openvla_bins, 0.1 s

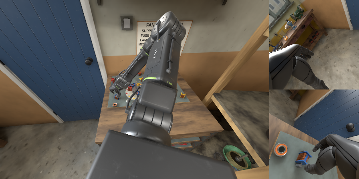R -132 30 680, 11 54 83, -91 -29 31, 24, tips 13 14 104, 13 65 105, 5 37 62, -8 34 56, -18 33 50. L -505 399 71, 0 73 68, 97 18 -19, 81, tips 13 10 103, 18 -89 104, 3 -90 105, -11 -90 102, -24 -88 86. Base. Head -75 43. Camera 1406, 0 -73 -68

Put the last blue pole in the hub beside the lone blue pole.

128 130 130 128 128 128 77 128 128 128 128 128 128 128 128 128 128 128 128 128 128 128 128 128 128 128 128 128 255 128 128 128 128 128 128 128 128 128 128 128 128 128 128 128 128 128 128 128 128
